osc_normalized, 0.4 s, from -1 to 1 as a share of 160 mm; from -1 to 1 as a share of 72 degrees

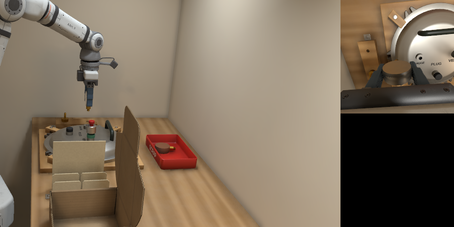R 506 164 145, 0 -1 -100, -30 -95 1, 55. Camera -118 -1182 615, 57 76 -31, 82 -57 11

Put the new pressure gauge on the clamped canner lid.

[-0.157, -0.333, 0.019, 0.001, 0.003, 0.000, 0.19]
